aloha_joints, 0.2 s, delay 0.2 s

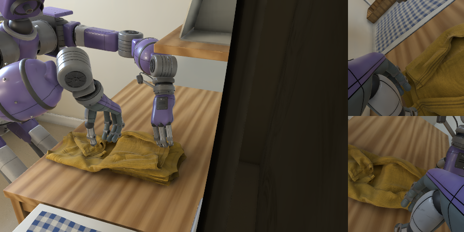R joints 112 45 -58 84 98 -95 -44, 551 -204 173, -3 -19 -98, 13 97 -20, 30, tips 15 24 124, 21 69 126, 4 69 125, -12 70 122. L joints 120 12 -85 59 94 -61 -34, 654 -31 96, 12 14 -98, -28 96 10, 30, tips 15 -24 124, 21 -69 125, 4 -70 125, -12 -70 122. Torso joints 325. Base. Camera 955 -708 592, -32 81 -49, 92 38 3
[2.095, 0.217, -1.490, 1.021, 1.640, -1.058, -0.589, 0.31, 0.015, -0.024, 0.124, 0.021, -0.069, 0.125, 0.004, -0.070, 0.125, -0.012, -0.070, 0.122, 1.955, 0.789, -1.011, 1.461, 1.706, -1.653, -0.765, 0.32, 0.015, 0.024, 0.124, 0.021, 0.069, 0.126, 0.004, 0.069, 0.125, -0.012, 0.070, 0.122, 0.325, 0.000, 0.000, 0.000]

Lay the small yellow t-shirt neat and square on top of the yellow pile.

[2.157, 0.274, -1.524, 1.121, 1.681, -1.085, -0.471, 0.32, 0.015, -0.024, 0.124, 0.021, -0.070, 0.125, 0.004, -0.069, 0.125, -0.012, -0.070, 0.122, 1.954, 0.802, -1.008, 1.485, 1.701, -1.644, -0.723, 0.32, 0.015, 0.024, 0.124, 0.021, 0.069, 0.126, 0.004, 0.069, 0.125, -0.012, 0.070, 0.122, 0.324, 0.000, 0.000, 0.000]
